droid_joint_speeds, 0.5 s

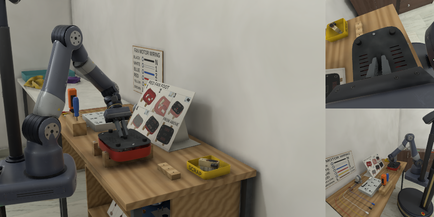R joints -39 29 103 -38 73 -44, 388 97 111, 15 -65 -75, -98 -22 0, 13. Torso joints 440. Base. Camera 144 -1387 617, 26 93 -25, 96 -27 0

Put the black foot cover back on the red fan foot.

[0.00, 0.01, 0.00, 0.00, -0.01, 0.01, 1.00, 0.000, 0.000, 0.000, 0.000]
